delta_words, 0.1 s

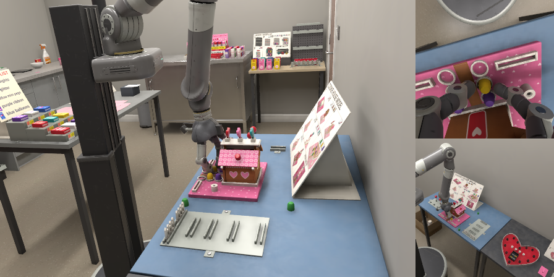R -23 505 1097, 12 99 -1, 55 -5 83, 28, tips 0 -27 176, 30 124 158, 0 25 178, -30 124 158. Base. Camera 546, -3 34 94, 100 9 0

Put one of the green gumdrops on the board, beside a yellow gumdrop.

R left 1 up 3 close 1t500500500i500500500m500500500r500501499 B500500500
